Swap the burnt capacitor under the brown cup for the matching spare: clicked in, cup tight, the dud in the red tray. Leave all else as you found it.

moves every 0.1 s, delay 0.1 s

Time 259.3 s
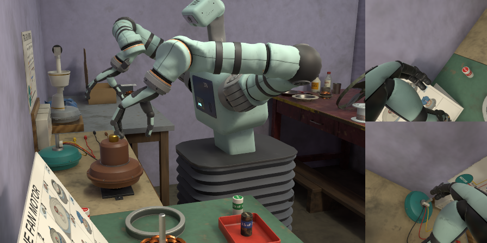C515 R436567578500600500401500516081t513478596i518601597m503601598e447509647 L473566467500600500600500508047t513491604i520431605m505431605e569528476

hold
hold
hold
hold
hold
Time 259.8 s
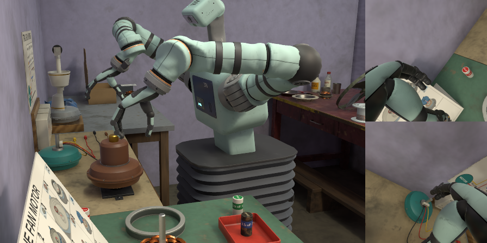C515 R436567578500600500401500516081t513478596i518601597m503601598e447509647 L473566467500600500600500508047t513491604i520431605m505431605e569528476

done
